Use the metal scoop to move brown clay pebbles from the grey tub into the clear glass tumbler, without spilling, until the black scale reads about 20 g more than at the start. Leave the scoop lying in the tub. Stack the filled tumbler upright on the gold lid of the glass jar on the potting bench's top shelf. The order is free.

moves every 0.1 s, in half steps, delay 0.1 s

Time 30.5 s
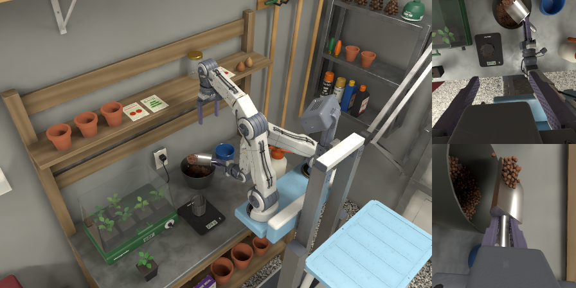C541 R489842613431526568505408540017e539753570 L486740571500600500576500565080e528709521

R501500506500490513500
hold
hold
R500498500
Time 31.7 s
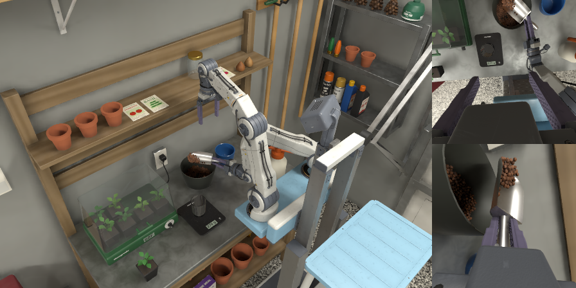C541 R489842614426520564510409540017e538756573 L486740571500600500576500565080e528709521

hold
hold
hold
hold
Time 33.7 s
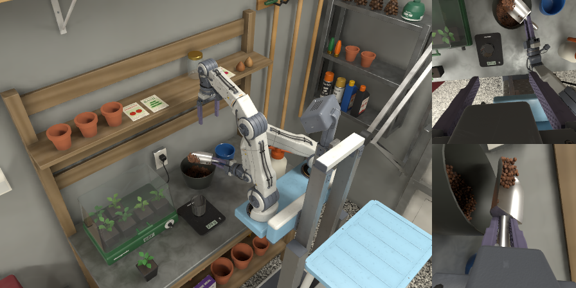C541 R489842614426520564510409540017e538756573 L486740571500600500576500565080e528709521

hold
hold
hold
hold
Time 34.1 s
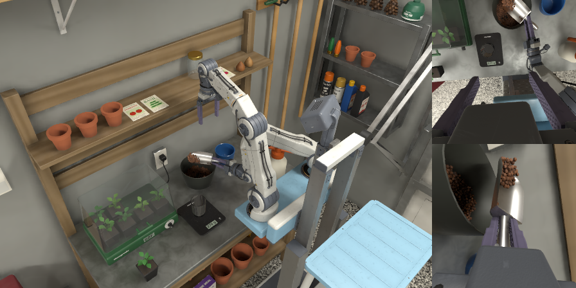C541 R489842614426520564510409540017e538756573 L486740571500600500576500565080e528709521

hold
hold
hold
R505496484497498499500
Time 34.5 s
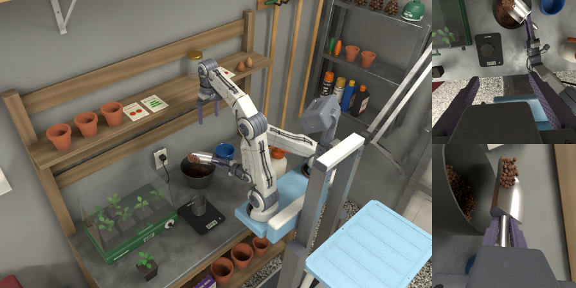C541 R489842614426520564510409540017e538756573 L486740571500600500576500565080e528709521

R509494464493496495500
R517488435487492488500
R522486415484490486500
R526484401482488482500
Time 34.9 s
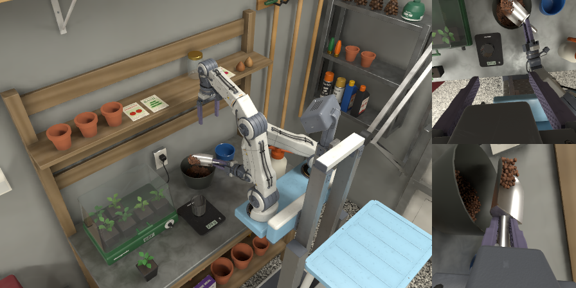C541 R491841606425527560504411545017e541749567 L486740571500600500576500565080e528709521

R529484398481486480500
R529484398480486479500
R527486399480484479500
R523486401480484479500
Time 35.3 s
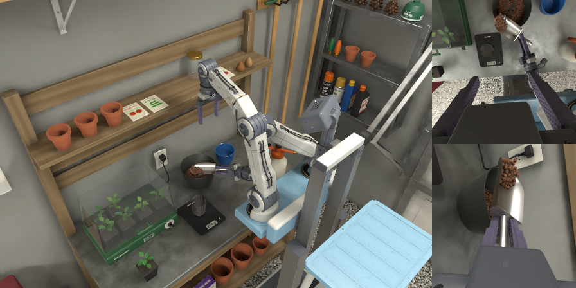C541 R496838588424543550490417555017e550736556 L486740571500600500576500565080e528709521

R523486403483482480500
R521486404483482480500
R520486407483482480500
R517486415484486477500
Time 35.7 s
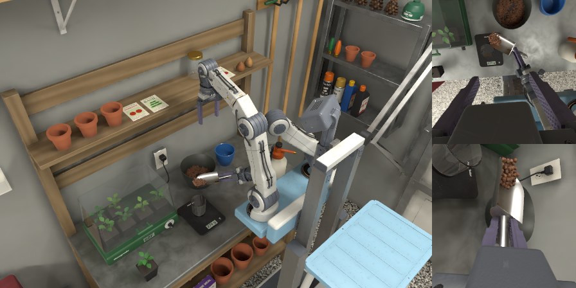C541 R499836571426557536473426562017e561726550 L486740571500600500576500565080e528709521

R516484429485490474500
R509482448484498472500
R506480463484504472500
R501480475485508474500
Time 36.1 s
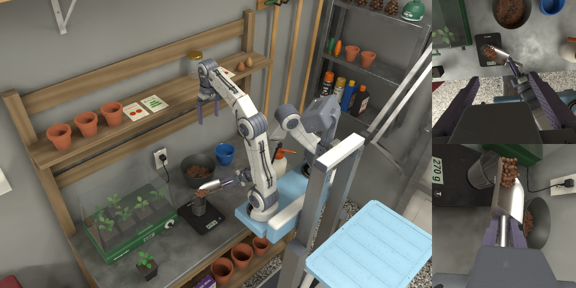C541 R502833559436572527459438567017e570719550 L486740571500600500576500565080e528709521

R499482480486508478500
R498484487488506481500
R497486490489506483500
R496486493492506484500
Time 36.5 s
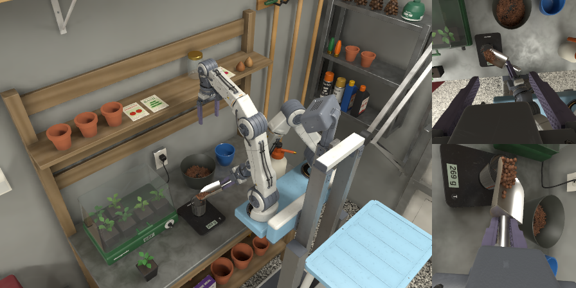C541 R502830556448582523454450574017e574716552 L486740571500600500576500565080e528709521

R495488491492506484500
R495488491492506484500
R497488490490506485500
R495486491491508482500
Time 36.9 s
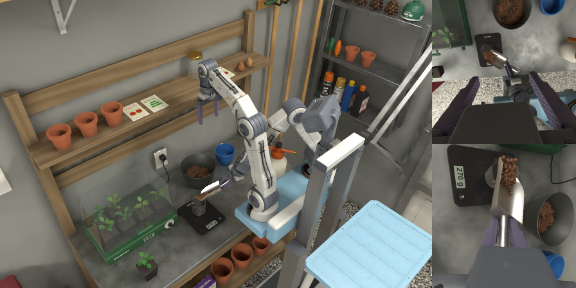C541 R501828554457588521453459578017e574716553 L486740571500600500576500565080e528709521

R495486491489510479500
R493486490486510473500
R491486487482512469500
R486486482477516469500
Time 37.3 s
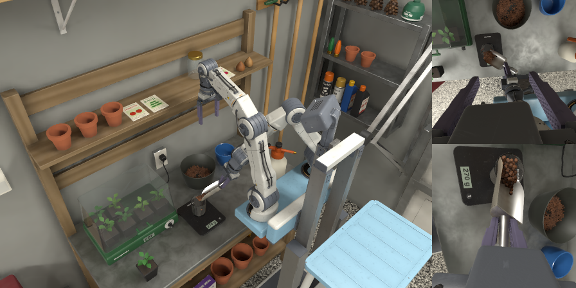C541 R500826553471594516453471583017e571718555 L486740571500600500576500565080e528709521

R482486478476520470500
R477490478475524472500
R475492481474526475500
R477494485476526479500
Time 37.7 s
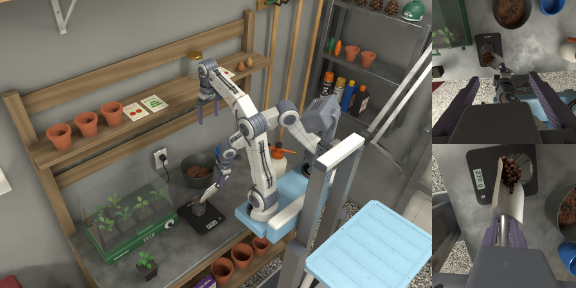C541 R496824550491599504461492592017e563723557 L486740571500600500576500565080e528709521

R479494490478524482500
R484496495479524486500
R487496497480522488500
R491496500485518492500
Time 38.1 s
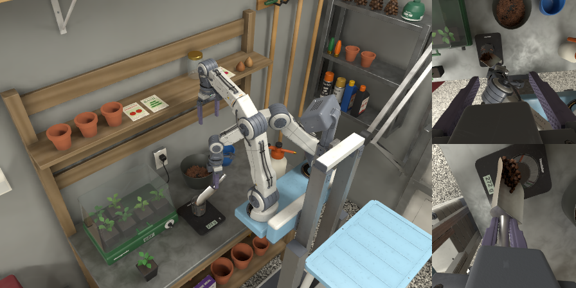C541 R493823548501600491476509597017e557728560 L486740571500600500576500565080e528709521

R494496501488514495500
hold
hold
hold
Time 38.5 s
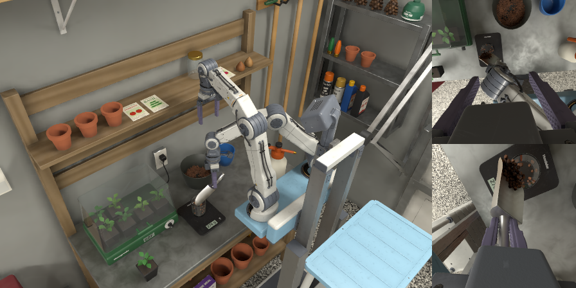C541 R492822548504599484484516597017e556729561 L486740571500600500576500565080e528709521

hold
R500500500
hold
hold
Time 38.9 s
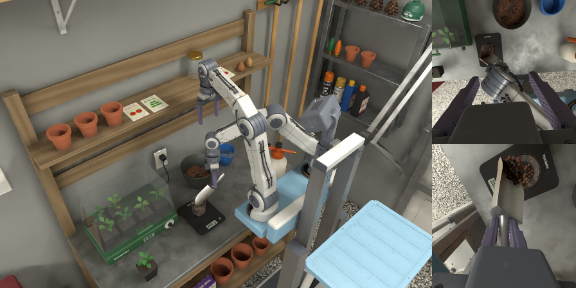C541 R492823548504599484484516597017e556729561 L486740571500600500576500565080e528709521

hold
hold
hold
hold
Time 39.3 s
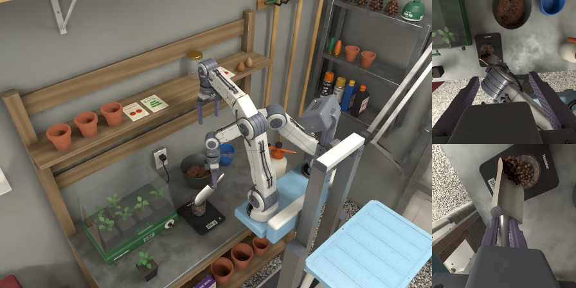C541 R492823548504599484484516597017e556729561 L486740571500600500576500565080e528709521

hold
hold
hold
hold
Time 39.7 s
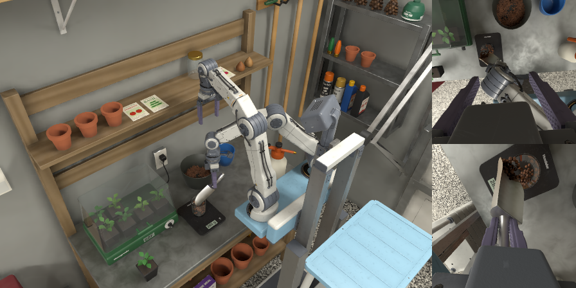C541 R492823548504599484484516597017e556729561 L486740571500600500576500565080e528709521

hold
hold
hold
hold
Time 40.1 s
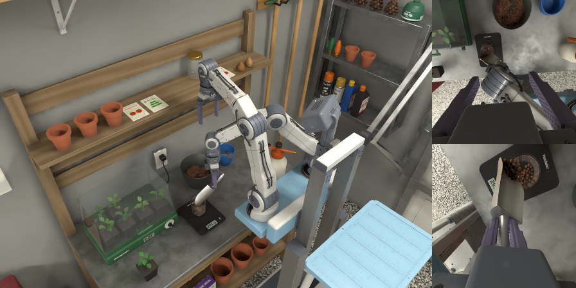C541 R492823548504599484484516597017e556729561 L486740571500600500576500565080e528709521

hold
hold
hold
hold
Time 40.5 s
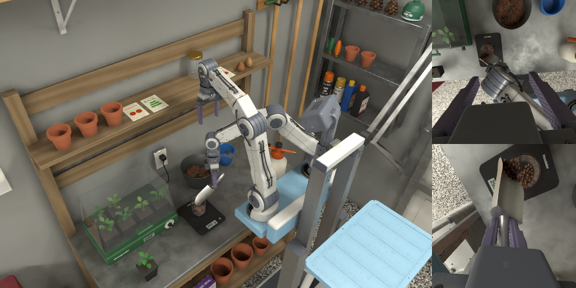C541 R492823548504599484484516597017e556729561 L486740571500600500576500565080e528709521

hold
hold
hold
R499500498495504498500
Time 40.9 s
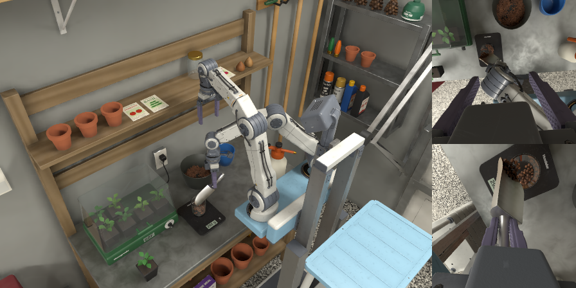C541 R492823548504599484484516597017e556729561 L486740571500600500576500565080e528709521

R497500499492506497500
R496500502491510496500
R498500501491510496500
R498498501
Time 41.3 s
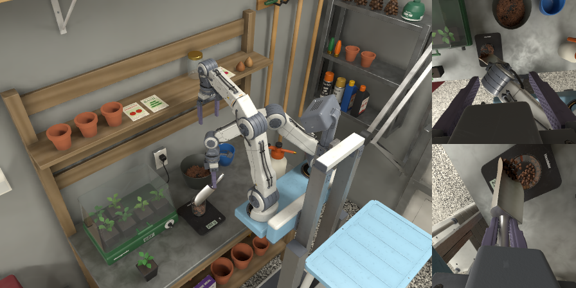C541 R491823548505598480488521597017e555730563 L486740571500600500576500565080e528709521

hold
R500498500
hold
hold
hold
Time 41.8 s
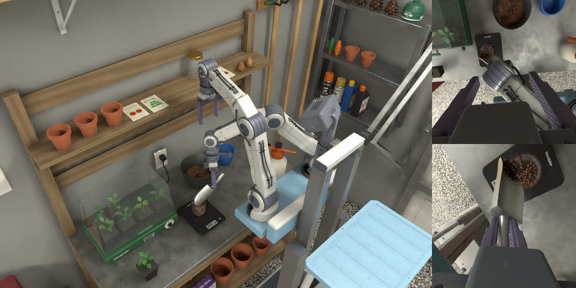C541 R491823548505597478490523597017e555730563 L486740571500600500576500565080e528709521

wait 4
R502500499504496503500
R504500498509490504500
R506500499515482508500
R509500500521476510500
R511494504523474511500
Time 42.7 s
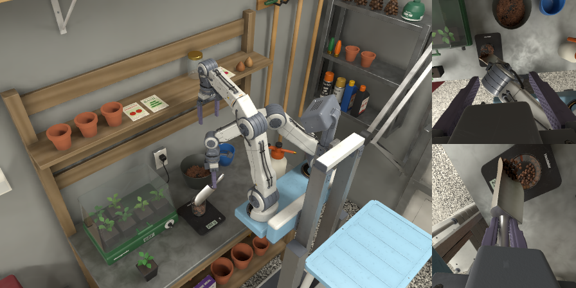C541 R492823548503599484483516597017e557728561 L486740571500600500576500565080e528709521

R511486508522478513500
R505482531520490512500
R497482560518504513500
R489492589519514515500
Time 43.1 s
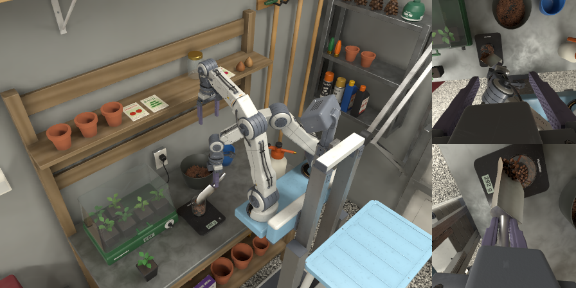C541 R493821551497600498471501596017e561724559 L486740571500600500576500565080e528709521

R485502607520520517500
R485510615522520516500
R483512621522518518500
R479514623522516518500
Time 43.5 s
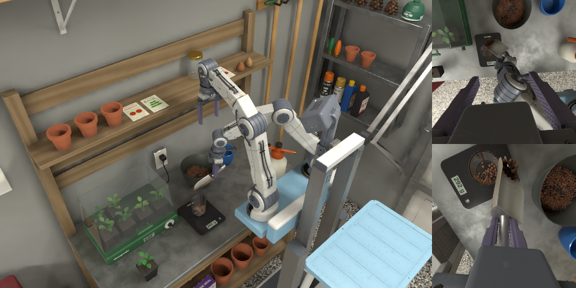C541 R491821570488599511483487598017e563723564 L486740571500600500576500565080e528709521

R478516625521512519500
R477520626521510519500
R477524626521506519500
R477530617522504516500
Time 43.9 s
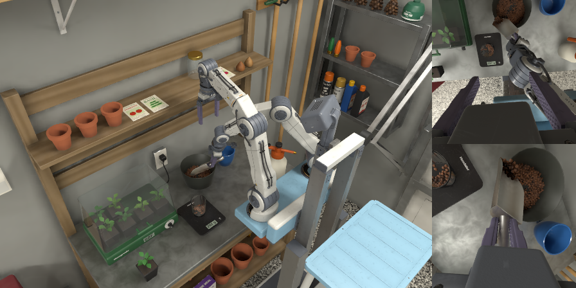C541 R487825593479595525493473596017e562724571 L486740571500600500576500565080e528709521

R479540605522502511500
R482560574522498507500
R482582545521494503500
R485600519520492499500
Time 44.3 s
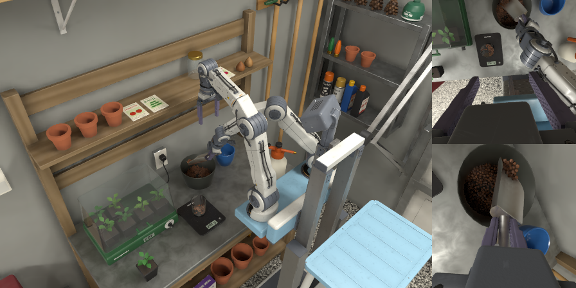C541 R484831609473590535495462592017e558728575 L486740571500600500576500565080e528709521

R485606505519490497500
R488594499515490499500
R492576497511492499500
R495548498
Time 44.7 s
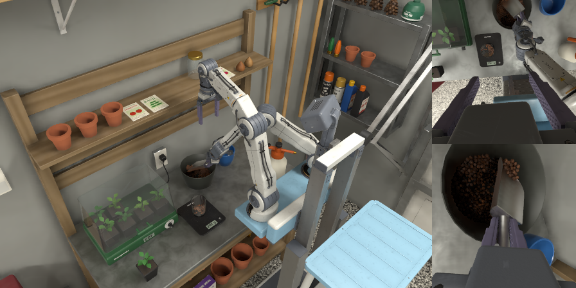C541 R482851612472585544489451587017e546742575 L486740571500600500576500565080e528709521

R498528501
R500512500500498500500
hold
hold
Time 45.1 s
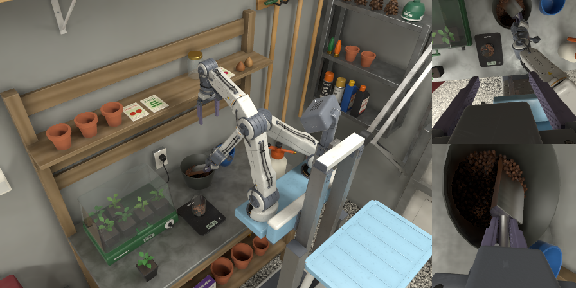C541 R481856611471585545488450586017e544744575 L486740571500600500576500565080e528709521

hold
hold
hold
R498500501500500500519
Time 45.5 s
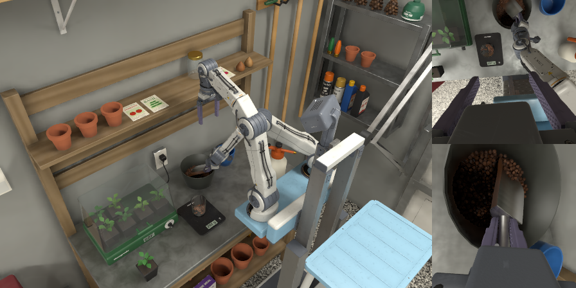C541 R481856611471585545488450586017e544744575 L486740571500600500576500565080e528709521

hold
R500500500
hold
R503490496
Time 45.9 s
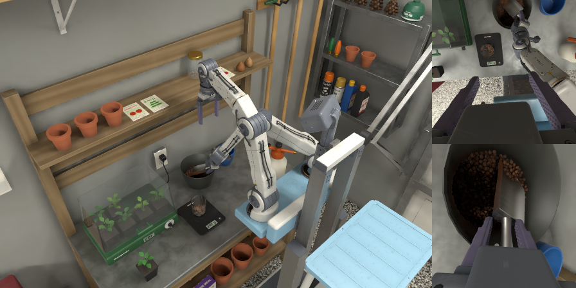C541 R481856611471585545488450586036e544744575 L486740571500600500576500565080e528709521

R506472490
R513446478503500501500
R525416465503502501500
R531392455504502503500
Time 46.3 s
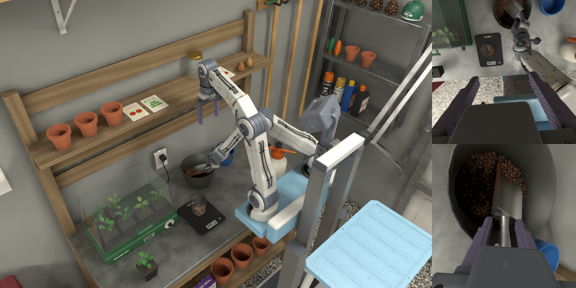C541 R483850609471584546488449585036e549738572 L486740571500600500576500565080e528709521

R535380449
R532390452502500504500
R526412462
R519442475
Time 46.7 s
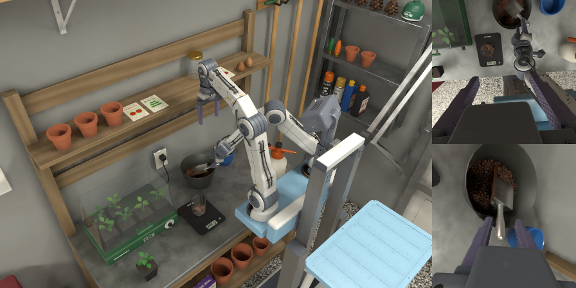C541 R488830600469583547489448585036e561724566 L486740571500600500576500565080e528709521

R509470487
R504488494500500500500
hold
R500500500
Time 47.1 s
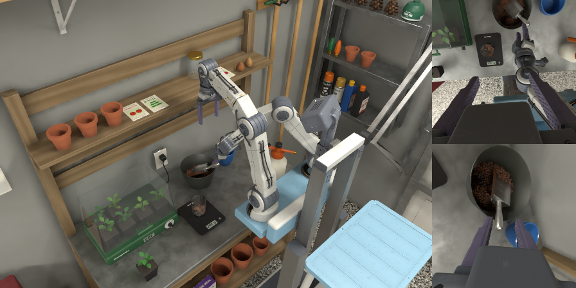C541 R490824598469583547489448585036e564722566 L486740571500600500576500565080e528709521

hold
hold
hold
hold
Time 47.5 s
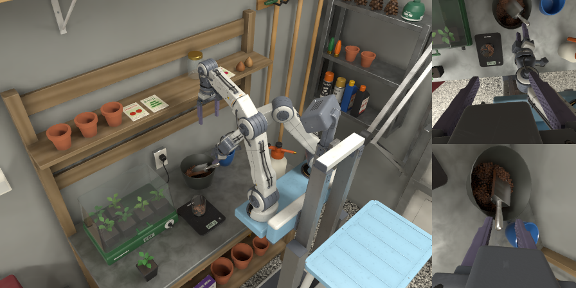C541 R490824598469583547489448585036e564722566 L486740571500600500576500565080e528709521

hold
R499508494494496501540
R496518484487492505540
R496530471477484507540
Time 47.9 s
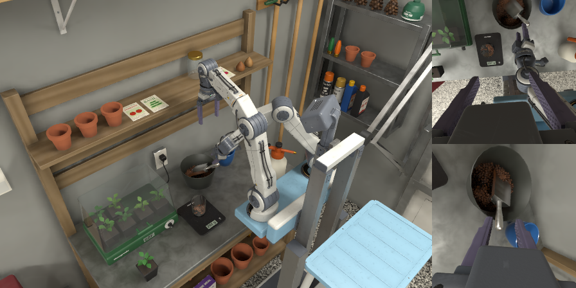C541 R489825597468583545489449585056e564722566 L486740571500600500576500565080e528709521

R494538458471480510500
R493542450466476513500
R492542448465474515500
R494540445463474516500
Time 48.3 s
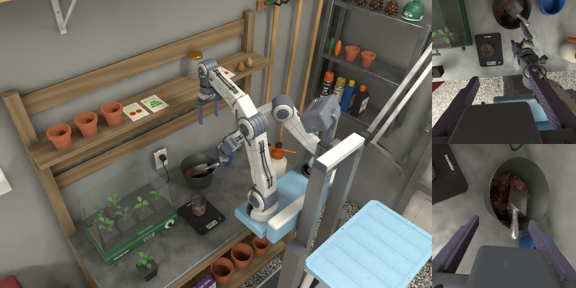C541 R488832590458587525480464591080e564722569 L486740571500600500576500565080e528709521

R497540441464474518500
R498540438465476520500
R498540438464478523500
R498540438463484525500
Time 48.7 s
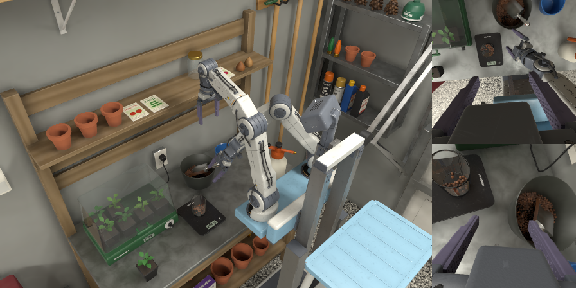C541 R487839579446584499469481593080e561725573 L486740571500600500576500565080e528709521

R496540435462488526500
R496540435463494528500
R493540434464498532500
R494542436468502534500
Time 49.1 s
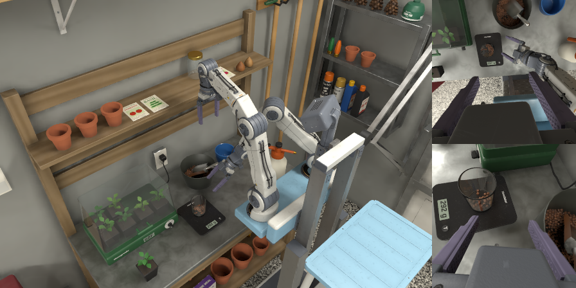C541 R486847568434572478465497594080e553734577 L486740571500600500576500565080e528709521

R492542437472506537500
R493540443480510539500
R496536453487512540500
R499528467494510537500
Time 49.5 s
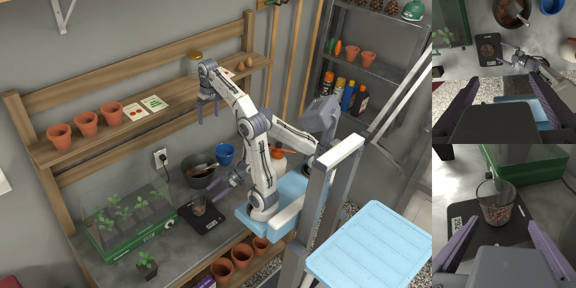C541 R485854557419551471469504595080e541751574 L486740571500600500576500565080e528709521

R503518479498508528500
hold
hold
hold
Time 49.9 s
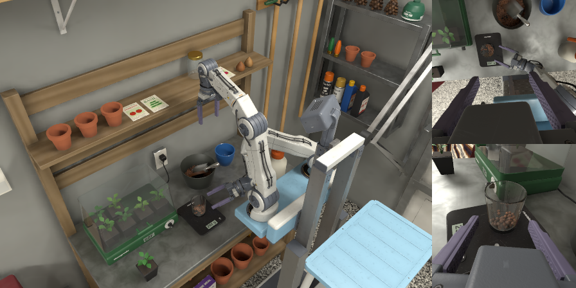C541 R485857553411538474473500596080e536760570 L486740571500600500576500565080e528709521

R500500500501500502500
hold
hold
hold
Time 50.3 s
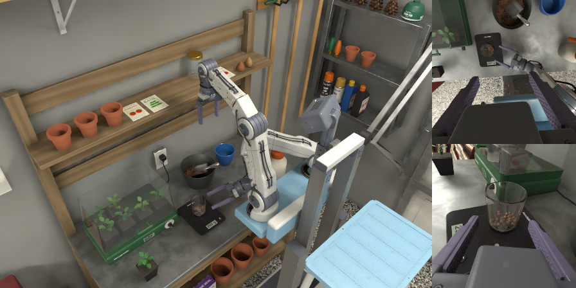C541 R485857553411537475473500596080e536761570 L486740571500600500576500565080e528709521

hold
hold
hold
hold
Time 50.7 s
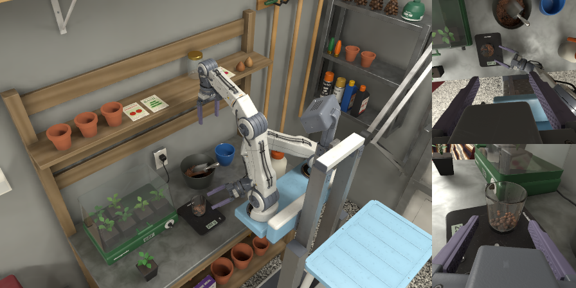C541 R485857553411537475473500596080e536761570 L486740571500600500576500565080e528709521

hold
hold
hold
R488508495
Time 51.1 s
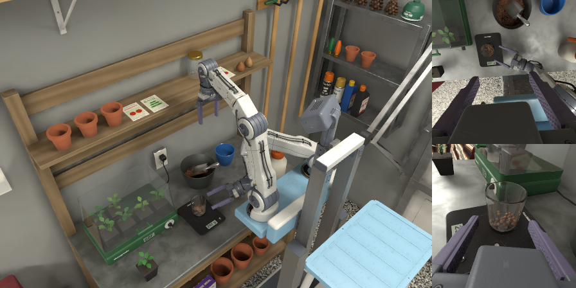C541 R485857553411537475473500596080e536761570 L486740571500600500576500565080e528709521

R473516491
R452524484500502500500
R438526480
R431522479
